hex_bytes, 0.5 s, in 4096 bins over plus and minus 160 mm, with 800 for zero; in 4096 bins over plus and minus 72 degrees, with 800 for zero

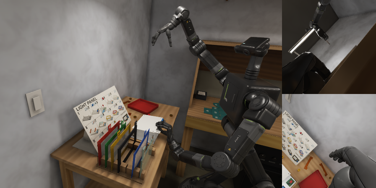R 147 82 1112, 0 100 0, -99 0 12, 96, tips 15 -12 123, 21 106 124, 4 106 125, -13 107 122, -28 104 102. L 147 586 912, -88 -19 44, -33 91 -27, 0, tips 13 -42 123, 17 -55 125, 4 -51 125, -11 -47 119, -27 -49 109. Base. Camera 656, 2 37 93, 100 -6 0

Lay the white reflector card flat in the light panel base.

8008008008008008000008008008008008008008008008008008008008008008008067E67F677F7E472BFFF800800800800800800800800800800800800800800800800800800
